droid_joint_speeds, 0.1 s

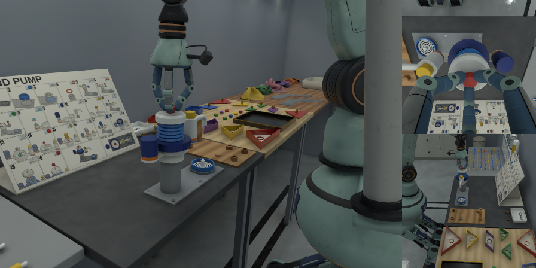R joints -29 2 117 -6 52 -27, 326 184 227, 1 1 -100, 51 86 1, 15, tips 0 -14 146, 14 8 146, -14 8 146. Torso joints 214. Base. Camera -79 701 376, 50 -81 -31, -84 -54 4

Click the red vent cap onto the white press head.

[0.01, 0.04, 0.03, -0.01, -0.07, 0.00, 1.00, 0.000, 0.000, 0.000, 0.000, 0.000, 0.000, 0.000, 0.000, 0.000, 0.000, 0.000, 0.000, 0.00]
